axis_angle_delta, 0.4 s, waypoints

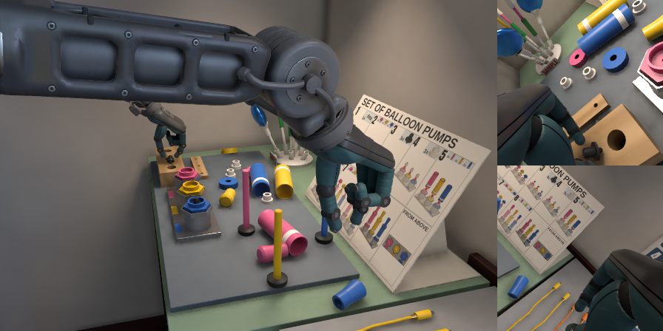R 524 -488 1015, 0 -1 -100, 96 26 -1, 8, tips 15 31 124, 15 64 126, 7 43 74, -10 40 66. L 374 258 845, -12 15 -98, -99 -1 12, 11, tips 15 -28 124, 15 -65 125, 7 -43 74, -10 -40 66. Base. Camera 282 -913 1285, 25 89 -38, 96 -27 -1

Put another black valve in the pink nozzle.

right position: 0.1 0.1 -0.1; gripper: 0.8; thumb: 0.0 -0.1 0.0; index: 0.0 0.0 0.0; middle: 0.0 0.0 0.0; ring: 0.0 0.0 -0.1
left position: 0.0 0.0 -0.6; rotation: -0.15 -0.51 0.85 0.1; gripper: 1.1; thumb: 0.0 0.0 0.0; index: 0.0 0.0 0.0; middle: 0.0 0.0 0.0; ring: 0.0 0.0 0.0
base: 0.0 0.0 0.0
